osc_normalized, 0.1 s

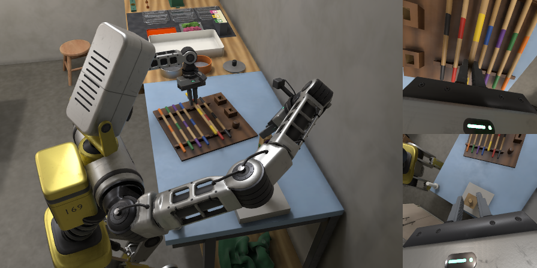R 498 -130 320, -23 47 -85, 90 44 0, 30. L 503 380 75, -1 -21 -98, -100 3 1, 10. Base. Camera -23 -724 1005, 34 66 -68, 89 -45 0

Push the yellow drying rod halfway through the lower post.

[0.000, 0.000, -0.002, 0.000, 0.000, 0.000, 1.00, 0.003, -0.009, 0.012, 0.001, 0.001, -0.006, 0.99, 0.000, 0.000, 0.000]
